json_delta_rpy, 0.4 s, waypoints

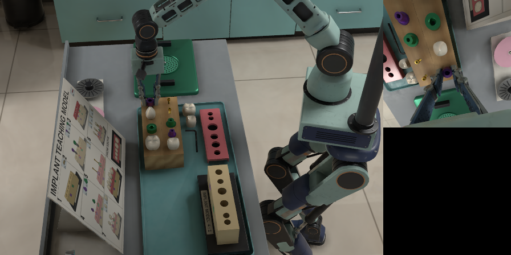R 571 138 91, 1 0 -100, 95 31 0, 24. Camera 155 1427 1318, 15 -69 -71, -98 -21 0

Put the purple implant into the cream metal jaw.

{"arm": {"position": {"x": -9.8, "y": 10.3, "z": 113.3}, "rotation": {"roll": 0.2, "pitch": -0.1, "yaw": 3.6}, "grip": 0.00}}
